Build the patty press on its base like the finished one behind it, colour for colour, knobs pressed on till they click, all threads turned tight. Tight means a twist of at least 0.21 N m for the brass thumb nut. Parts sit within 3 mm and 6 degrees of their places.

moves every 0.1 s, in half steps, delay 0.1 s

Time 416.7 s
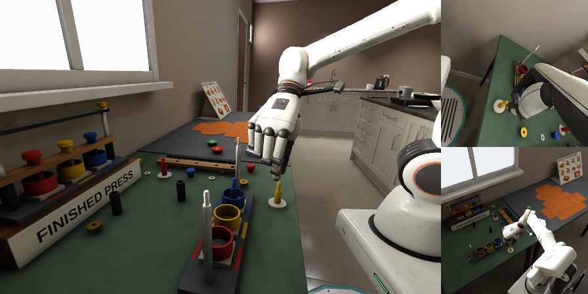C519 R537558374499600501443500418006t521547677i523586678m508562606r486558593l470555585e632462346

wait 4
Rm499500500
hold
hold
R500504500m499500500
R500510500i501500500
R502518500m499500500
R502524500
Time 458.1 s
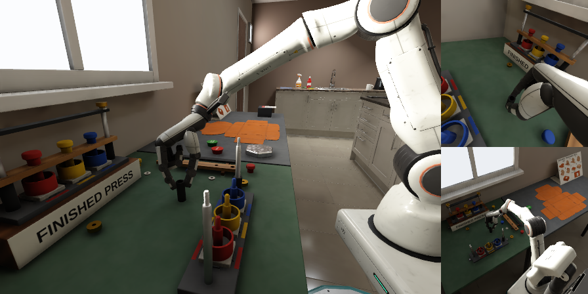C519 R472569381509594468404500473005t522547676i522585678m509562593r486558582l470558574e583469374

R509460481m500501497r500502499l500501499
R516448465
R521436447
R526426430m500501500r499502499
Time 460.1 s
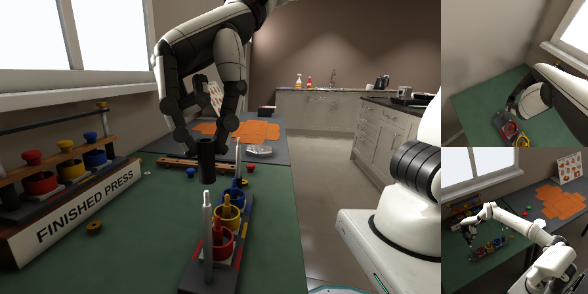C519 R494520316508594468404499474005t522547676i522585678m509564589r485561580l469560572e623460357

R502504502
hold
hold
hold
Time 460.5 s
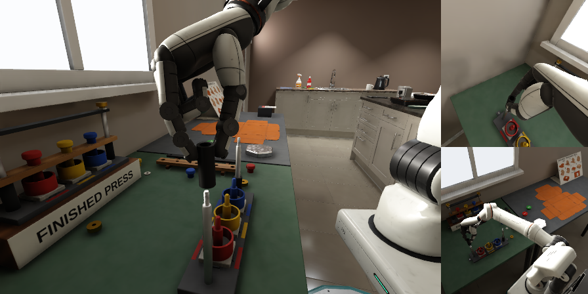C519 R494521316508594467404499474005t522547676i522585678m509564589r485561580l469560572e623460357

hold
hold
R500500504
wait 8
R502504502500500502500
R502510502498500504500
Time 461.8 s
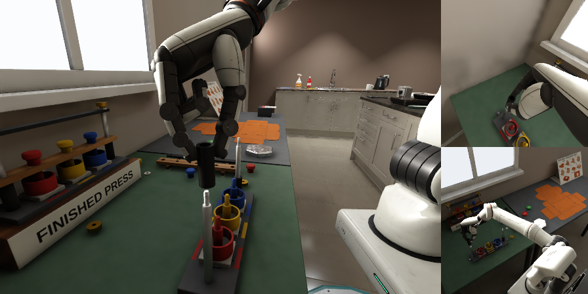C519 R494521316508594467404499474005t522547676i522585678m509564589r485561580l469560572e623460357

R504516502496500504500
R504524502496500504500
R502526502
R502524502
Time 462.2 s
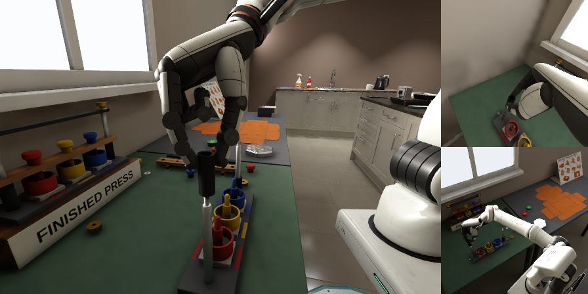C519 R494524316506594466404497473005t522547676i522585678m509564589r485561580l469560572e624461357

R502520502
R502514502
R500508502
R500504502
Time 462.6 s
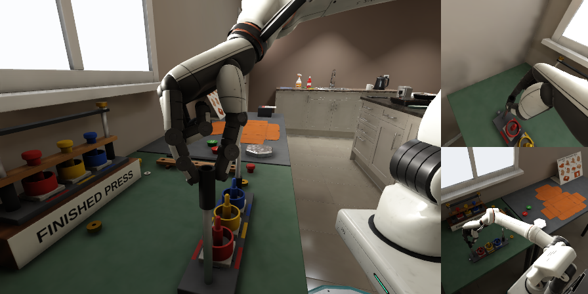C519 R495529316505594466404496473005t522547676i522585678m509564589r485561580l469560572e624460357

hold
R502500500
hold
hold
R502508502
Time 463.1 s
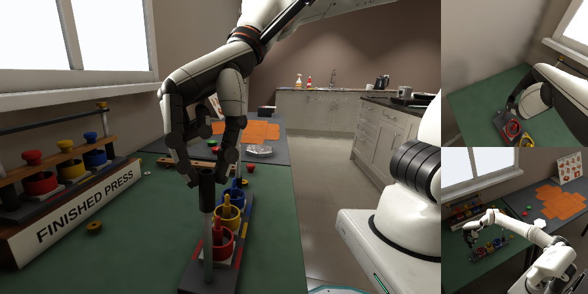C519 R494530316505594466404496473005t522547676i522585678m509564589r485561580l469560572e624460357

R502522502
R500544502
R500560502
R502570502
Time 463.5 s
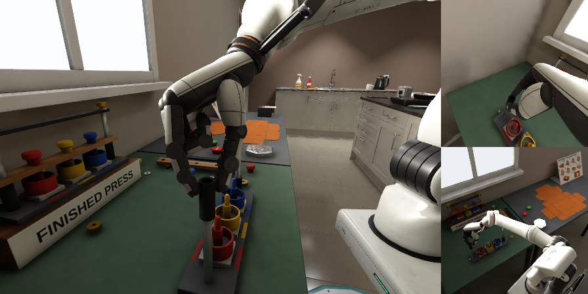C519 R494535316505594466404496473005t522547676i522585678m509564589r485561580l469560572e623460357

R502572502
R502572502
R502572502
R502562502
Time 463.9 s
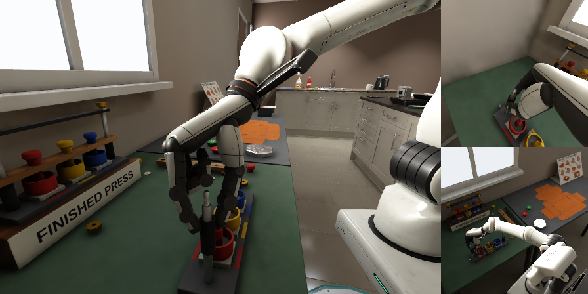C519 R494551316506594466404496473005t522548676i522585678m509564589r485561580l469560572e619460357

R502550502
R502536502
R502524502
R502514502
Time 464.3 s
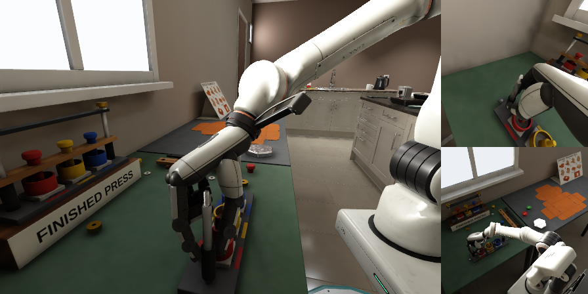C519 R494562316506594466404496473005t522548676i522585678m509564589r485561580l469560572e614460357

R502506500
R502502500
hold
R502498502
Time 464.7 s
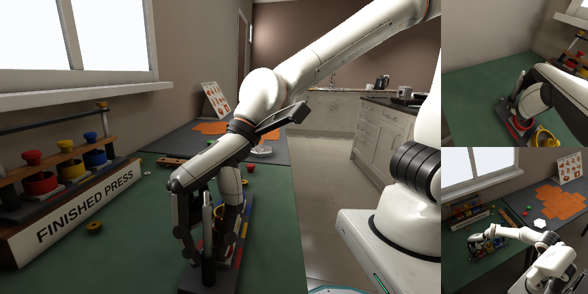C519 R494566316505594466404496473005t522548676i522585678m509564589r485561580l469560572e613460357

hold
Rt501508498i501491497
Rt500502499i500497499
Rt500499500i500501500
Rt500498500i500501500
Rt500498500i500501500
Rt500498500i500502500
Rt500494500i499506499m500499502r500499502l500499502
Rt500491500i499511499m500501505r500500505l500500504
